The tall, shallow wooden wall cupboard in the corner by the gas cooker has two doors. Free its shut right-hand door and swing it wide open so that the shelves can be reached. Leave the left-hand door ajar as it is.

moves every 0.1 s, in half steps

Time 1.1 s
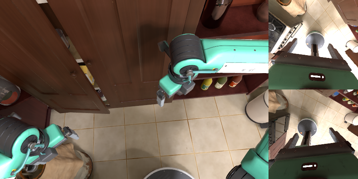C565 R524645312501600500579500562110e616605310 L431650269500600500578500562110e401609181

R501498497 L501498497
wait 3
R510500503501500502500 L503504508505498496460
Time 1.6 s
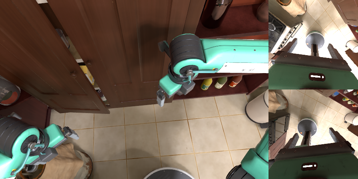C565 R524645312501600500579500562110e616605310 L431650269500600500578500562110e401609181

R521502512501500504500 L504508522509496490500
R539504526501498508500 L506514540516494484500
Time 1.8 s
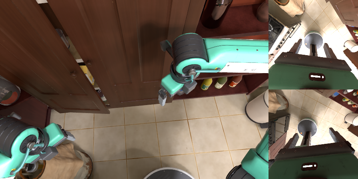C565 R525645312500600500578500562110e618607311 L431651270502600502577497563078e400611181

R554508538502498512500 L509520556520492478500
R563510546502498512500e563576516 L511526566525490474500
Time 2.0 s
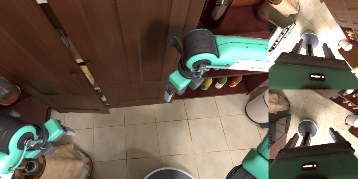C565 R531646317495600500578504563110e625613312 L432653277511599510575485565070e398614183

R563508546502498512500 L510526569527490474500
R562508544502498512500 L508526569527492475500
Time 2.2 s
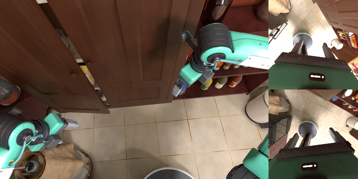C565 R538647322490600501577507563110e631622313 L433656285520596520570472566070e396618184

R562506542503498514500 L508528571530492477500e483542519
R562508542502498512500 L509530573530490477500e485542518
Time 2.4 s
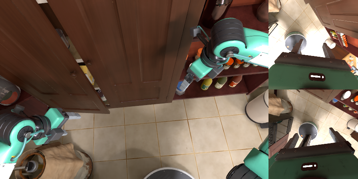C565 R543648326487599501576509564110e638629312 L434659291526593527567463565070e394623186

R562508542502498512500 L507530574530490477500e483548519
R560508542502498512500 L507530574531490479500e484552521
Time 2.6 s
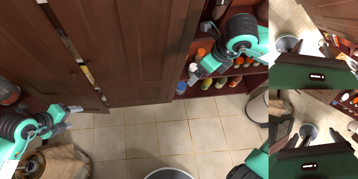C565 R551649332481598502575514565110e643637311 L435663301534585540559448561070e392627188

R560508544502498512500 L505532575532490478500e485554522
R562506544502498512500 L505532575533490480500
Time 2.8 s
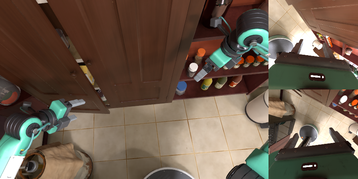C565 R557650337476597502574517565110e647643310 L436666309538577551552437557070e391632190

R562506542502498512500 L503532575533490480500
R562508542502498512500 L505534575532488482500
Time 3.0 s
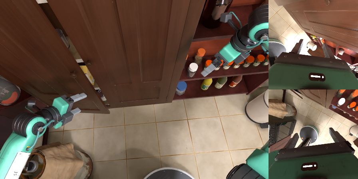C565 R562651341473596502573519566110e650650308 L436669315541570558547429553070e390638193

R560506542502498512500 L503534573533486484500
R556506538502500512500 L504534571533486484500
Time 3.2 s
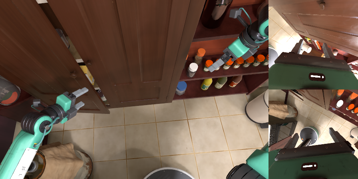C565 R571652347467594502571523567110e653656307 L436674325542558570538419544070e389644196

R547504530503500509500 L501534568533484484500
R533502520502498506500 L500532566533482486500e506546536
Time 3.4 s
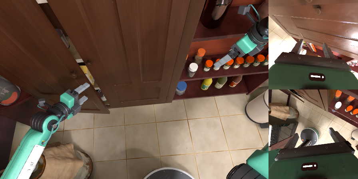C565 R576653351463593503570526567110e655660305 L437678333541547578531412537070e389650199

R519500512501498504500 L497532563533480486500e511532536
R508498504 L495532557531478487500e519500542
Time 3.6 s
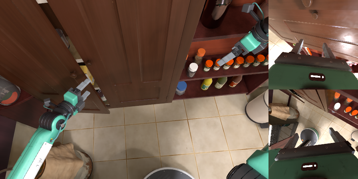C565 R578653352462592503569526568110e655661305 L436681340538536586524407528070e390653203

R502498499 L499530551529478487500e536448555
L498522543528478488500e556410567
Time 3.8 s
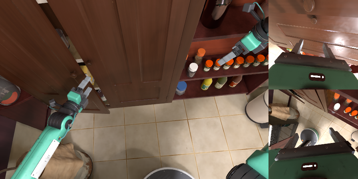C565 R578653353461592503569527568110e655661305 L436684345534527590519404522070e393649208

L489520536526474489500e558430567
L483514525521470488500e545468556
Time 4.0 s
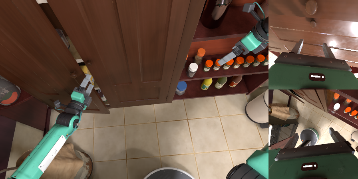C565 R579653353461592503569526568110e655662305 L436687349527517595514402514070e399641215

R498496494 L482514515519470489500e525506540
L483508506516474490500e511520524
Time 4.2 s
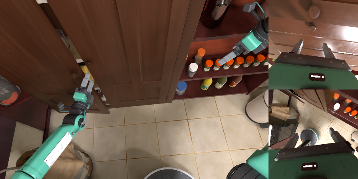C565 R579653353461592503569526568110e655661305 L434688353515507599507400506070e402640218

L487508498511478490500e506520517
L490500495507484491500e504514511
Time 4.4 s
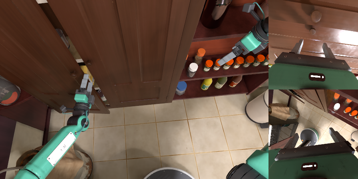C565 R578653353461592503569526568110e655661305 L432689353509503600504400503070e403642220

L494498494504488494500e499514504
Le499512503
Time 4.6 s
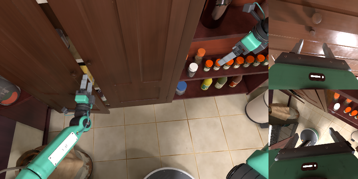C565 R579653353461592503569526568110e655662305 L431690353502500600501400500070e402643220

L499498496
hold
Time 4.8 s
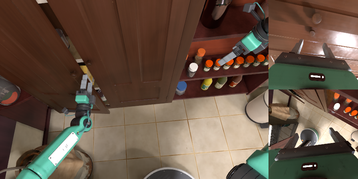C565 R579653353461592503569526568110e655662305 L431690353501500600500400500070e402644220

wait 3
R498496494 L501496496
L500496494
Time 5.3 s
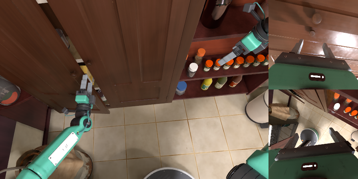C565 R579653353461592503569526568110e655661305 L431690353502500600500400500070e402644220

R498496494 L500496494
hold
